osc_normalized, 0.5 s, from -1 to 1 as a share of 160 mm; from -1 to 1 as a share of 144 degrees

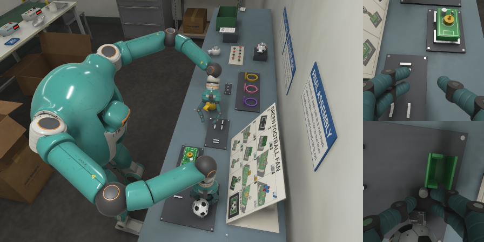R 559 -201 38, -1 0 -100, 98 18 -1, 18, tips 0 -18 145, 12 17 147, -12 17 146. L 518 168 107, 1 -58 -82, -100 -1 0, 37, tips 0 28 145, 12 -26 147, -12 -27 147. Base. Camera 619 -634 936, -20 67 -72, 97 23 -6

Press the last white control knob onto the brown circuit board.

[-0.007, -0.003, -0.097, 0.000, 0.000, 0.000, 0.70, 0.000, 0.000, 0.000, 0.000, 0.000, 0.000, 0.000, 0.000, 0.000, 0.000, 0.000, 0.000, 0.000, 0.000, 0.000, 0.41, 0.000, 0.000, 0.000, 0.000, 0.000, 0.000, 0.000, 0.000, 0.000, 0.000, 0.000, 0.000]
